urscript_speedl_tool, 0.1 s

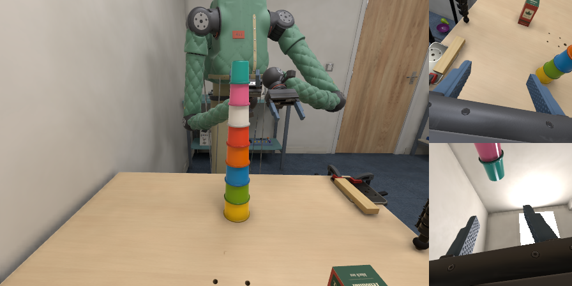R 92 16 639, -19 -51 -84, 98 0 -22, 68. L 267 164 691, 12 61 -79, -99 0 -16, 86. Camera 426, -1 35 94, 100 2 0

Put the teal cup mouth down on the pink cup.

speedl(in_tool([0.000, 0.000, 0.000, 0.00, 0.00, 0.00]), a=5) # right
rq_move(97) # right
speedl(in_tool([0.001, 0.001, 0.005, 0.00, 0.00, 0.00]), a=5) # left
rq_move(55) # left
